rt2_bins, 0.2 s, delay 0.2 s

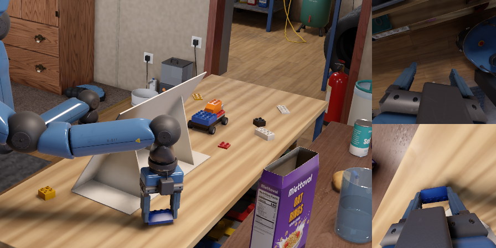R 695 10 887, 0 0 -100, -78 -63 0, 63. L 237 514 699, 0 0 -100, -55 -84 0, 85. Base. Camera 1129 -1210 1687, -28 88 -39, 94 33 7

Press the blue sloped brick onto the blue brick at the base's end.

0 136 101 144 128 128 107 111 128 128 128 128 128 128 23 128 128 128
